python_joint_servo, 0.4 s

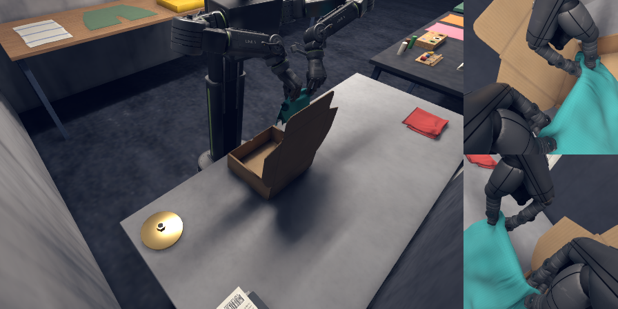R joints 112 40 -112 131 61 -58 74, 438 -53 254, 0 0 -100, 89 47 0, 3, tips 13 27 105, 21 42 105, 6 43 106, -8 36 47, -18 35 42. L joints 111 39 -110 130 61 -59 74, 438 45 253, 0 0 -100, -88 47 0, 3, tips 13 -30 105, 22 -44 106, 6 -46 106, -8 -36 47, -18 -35 42. Torso joints 762. Base. Camera 1010 -699 796, -58 39 -71, 55 84 1
right.servo_j([1.962, 0.704, -1.952, 2.284, 1.070, -1.018, 1.292])
right.gripper.move(0.003)
right.move_thumb(0.013, 0.027, 0.105)
right.move_index(0.021, 0.042, 0.105)
right.move_middle(0.006, 0.043, 0.106)
right.move_ring(-0.008, 0.036, 0.047)
right.move_little(-0.018, 0.035, 0.042)
left.servo_j([1.937, 0.678, -1.927, 2.267, 1.072, -1.031, 1.292])
left.gripper.move(0.003)
left.move_thumb(0.013, -0.030, 0.105)
left.move_index(0.022, -0.044, 0.106)
left.move_middle(0.006, -0.046, 0.106)
left.move_ring(-0.008, -0.036, 0.047)
left.move_little(-0.018, -0.035, 0.042)
torso.move(0.762)
base.move(0.000, 0.000, 0.000)

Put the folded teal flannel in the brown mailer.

right.servo_j([1.962, 0.701, -1.952, 2.281, 1.072, -1.018, 1.290])
right.gripper.move(0.001)
right.move_thumb(0.014, 0.044, 0.099)
right.move_index(0.017, 0.033, 0.101)
right.move_middle(0.005, 0.035, 0.101)
right.move_ring(-0.009, 0.036, 0.046)
left.servo_j([1.937, 0.684, -1.929, 2.266, 1.073, -1.028, 1.285])
left.gripper.move(0.000)
left.move_thumb(0.014, -0.046, 0.099)
left.move_index(0.018, -0.034, 0.102)
left.move_middle(0.005, -0.039, 0.102)
left.move_ring(-0.009, -0.035, 0.047)
left.move_little(-0.018, -0.034, 0.043)
base.move(-0.021, -0.108, 0.072)
